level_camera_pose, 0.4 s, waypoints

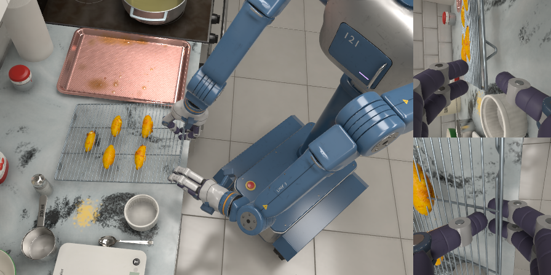R 1 979 554, -26 97 2, 96 26 -9, 0, tips 0 -3 137, 12 14 145, -12 14 145. L 9 972 407, -76 40 52, 39 91 -13, 27, tips 0 23 145, 12 -22 147, -12 -22 147. Camera 1981, 7 87 48, 100 -8 0
R500745389474597502596526491000t500500500i500500500m500500500 L502743352424540552539591487027t500500500i500500500m500500500

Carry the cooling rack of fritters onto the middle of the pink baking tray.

R500745389476597502597524491000t500512495i500476488m500476488 L498744355424540552539591487013t500492500i500508500m500508500
